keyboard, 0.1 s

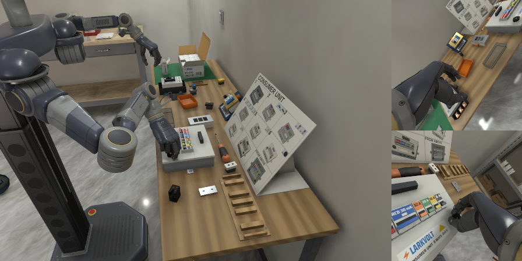R -108 581 718, 1 100 0, 63 -1 -77, 10, tips 23 34 123, 23 55 124, 6 63 126, -10 43 56, -22 42 51. L -252 430 1284, 0 100 0, -96 0 28, 37, tips 15 -21 124, 24 -72 126, 6 -73 125, -10 -40 66, -21 -39 59. Base. Camera 656, -2 56 83, 100 4 0

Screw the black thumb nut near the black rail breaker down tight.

R> z2 thumb 0 -2 0 index 0 2 0 middle 0 1 1
